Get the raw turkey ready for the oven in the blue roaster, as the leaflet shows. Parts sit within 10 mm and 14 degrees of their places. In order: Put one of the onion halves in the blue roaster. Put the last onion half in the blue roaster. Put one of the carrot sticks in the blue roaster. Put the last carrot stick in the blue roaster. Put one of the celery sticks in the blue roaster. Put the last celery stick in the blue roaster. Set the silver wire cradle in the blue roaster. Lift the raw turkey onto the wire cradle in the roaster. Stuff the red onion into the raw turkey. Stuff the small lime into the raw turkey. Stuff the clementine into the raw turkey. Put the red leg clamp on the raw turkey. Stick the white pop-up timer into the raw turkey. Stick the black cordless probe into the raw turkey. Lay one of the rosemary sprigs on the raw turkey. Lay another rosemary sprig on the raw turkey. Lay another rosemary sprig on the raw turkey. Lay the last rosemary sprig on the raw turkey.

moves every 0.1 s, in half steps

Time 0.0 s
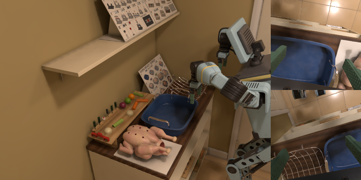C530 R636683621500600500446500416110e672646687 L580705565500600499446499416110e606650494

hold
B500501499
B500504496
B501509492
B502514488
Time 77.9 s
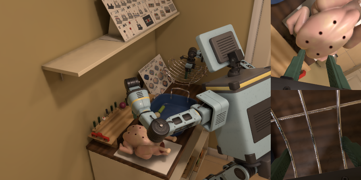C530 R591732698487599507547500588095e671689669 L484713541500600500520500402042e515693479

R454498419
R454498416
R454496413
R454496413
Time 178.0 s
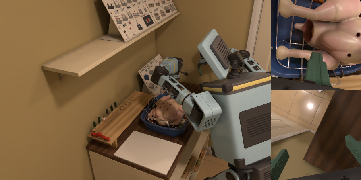C530 R631723689519596479403515484110e679678650 L551730636483595472453467418000e526671586

L415478433506500499510e422486420
L416484435507500501507e425492412
L415494433507500501500e429500408
L412498432507500501500e437504406
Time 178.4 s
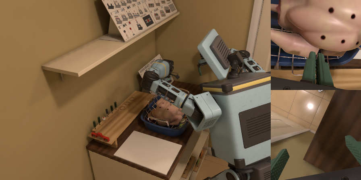C530 R631723689519596479403515484110e680678650 L533727622483596478453472416004e510669567

L412500432507500501507e444512405
L413502434507500501500e450518404
L413500434507500501500e458518403
L415502433507500501500e464524402
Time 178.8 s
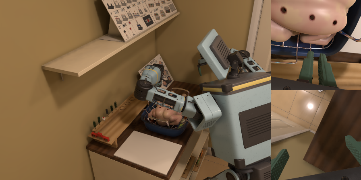C530 R631723689519596479403515484110e680678650 L514727607483597483453477415011e499672546

L415500433507500501507e470530401
L412502432507500501500e478534402
L412502432507500501500e485538407
L413500434507500501500e491540411
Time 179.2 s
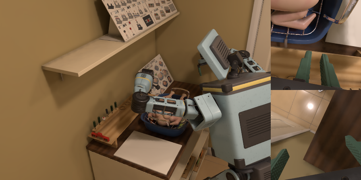C530 R631723689519596479403515484110e680678650 L495728593483598489453482414018e494680525

L413500434507502501506e496542417
L413500434507502501500e503540420
L414502431507500501500
L412502432507500501500
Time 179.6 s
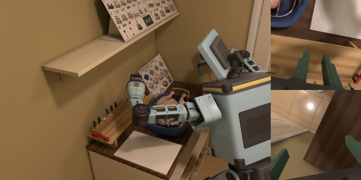C530 R631723689519596479403515484110e680678650 L477728578483598495452487413024e494689507

L413500434507500501506
L412500432507500501500
L414500431508500503500
L414500431508500503500
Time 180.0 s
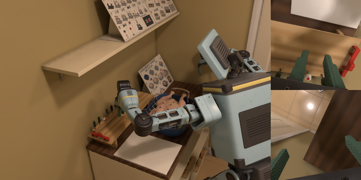C530 R631723689519596479403515484110e680678650 L458728563483598501452493413030e497696496

L413500434507500501507
L413500434507500501500
L413502434508500503500
L421500441508500503500
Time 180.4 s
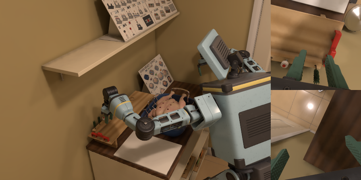C530 R631723689519596479403515484110e680678650 L440728549483598507452498413037e498699491

L433500446505500502503
L450500462
L466500477503500501500
L484498490
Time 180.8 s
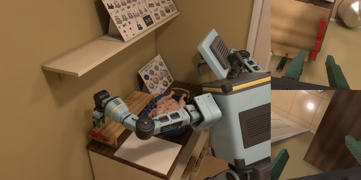C530 R631723689519596479403515484110e680678650 L431728542483598510451500413040e498699492

hold
hold
hold
L496514502
L492528502
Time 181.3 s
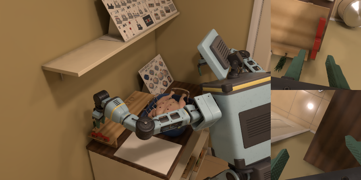C530 R631723689519596479403515484110e679678650 L430729542483598510451500413040e498699491

L489548501
L487560502
L488566504
L487560506
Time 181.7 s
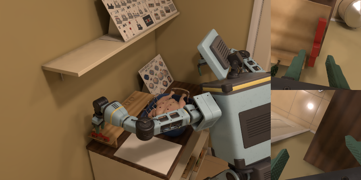C530 R631723689519596479403515484110e679678650 L427741542483598510451500413040e498699491

L491548504
L495534503
L496518502
hold
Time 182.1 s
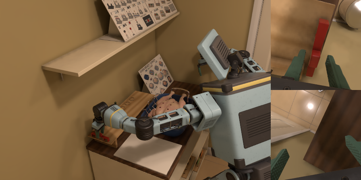C530 R631723689519596479403515484110e679678650 L426749543483598510451500413040e498699492

hold
L500498500500498500497
hold
L500500500500500500497
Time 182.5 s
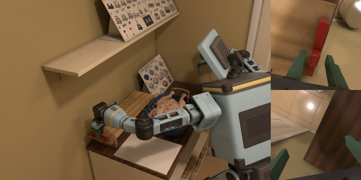C530 R631723689519596479403515484110e679678650 L426749543483598510452500412037e498699492

hold
L500500500500500500497
hold
L500500500500500500497
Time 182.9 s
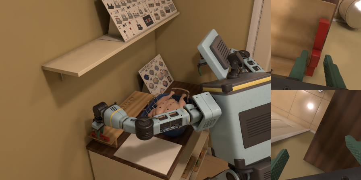C530 R631723689519596479403515484110e679678650 L426749543483598510452500412032e498699492

hold
L500500500500500500497
hold
L500500500500500500497
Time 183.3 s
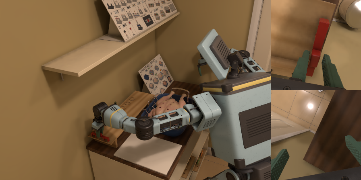C530 R631723689519596479403515484110e679678650 L426749543483598510452500412026e498699492

hold
L500500500500500500497
hold
L500500500500500500497
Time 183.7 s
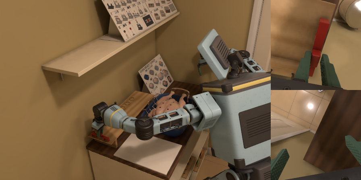C530 R631723689519596479403515484110e679678650 L426749543483598510452500412020e498699492

hold
L500500500500500500497
hold
L500500500500500500497
hold
L500498500500500500497
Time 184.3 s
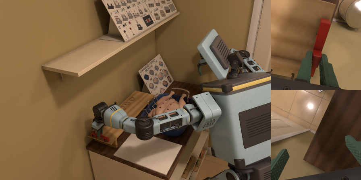C530 R631723689519596479403515484110e679678650 L426749543483598510452500412015e498699492

L500490500
L502478499
L513464494
L524456486
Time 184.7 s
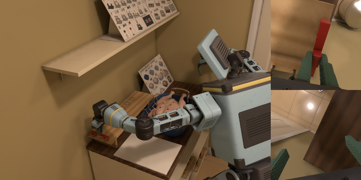C530 R631723689519596479403515484110e680678650 L427745542483598510452500412015e498699491

L534456479e516518470
L538462474e516526470
L531472478e512518476
L521482485
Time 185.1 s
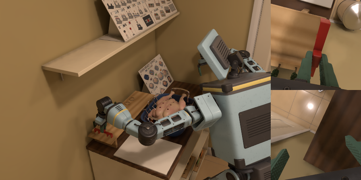C530 R631723689519596479403515484110e679678650 L434736538482598510452500412015e502703485

hold
L504498498
L500500500
hold
L501498502
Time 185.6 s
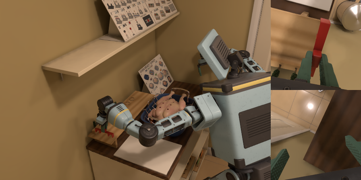C530 R631723689519596479403515484110e679678650 L435735537483598510452500412015e502704484

L509492509
L520484517
L536470531
L550460542
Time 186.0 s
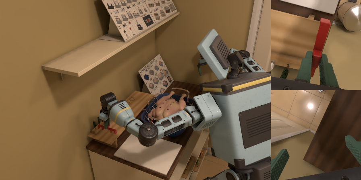C530 R631723689519596479403515484110e679678650 L440732540482598510452500412015e502703484

L565456555
L574460563
L581470567499502498500
L584480570
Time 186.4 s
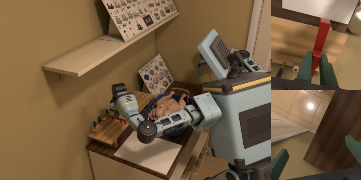C530 R631723689519596479403515484110e679678650 L455723553482598510452500412015e501701486

L585492571
L585498571
L585500571499500498500
L585500571
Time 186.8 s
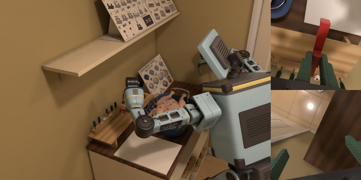C530 R631723689519596479403515484110e679678650 L475722570482598509452499413015e498697493

L585500571
L586500573
L586500573
Re501500502 L585500571e488464569
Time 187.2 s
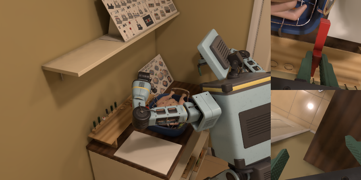C530 R631723689519596479403515484110e679678650 L494722586482598509452499413015e494691505

L584500570e493456575
L584498570
L587500571499502498500
L587500571
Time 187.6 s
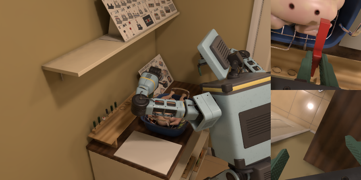C530 R631723689519596479403515484110e679678650 L512722601482598509451499413015e493683523

L585500571
L585500571500500500500
L584500570e529464597
L584502570499500498500
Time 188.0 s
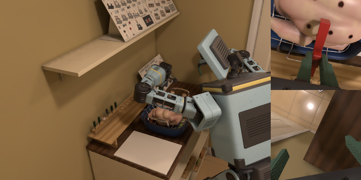C530 R631723689519596479403515484110e679678650 L530722616482598508451498413015e497676544

L584504570
L584512570
L582520571
L581528567
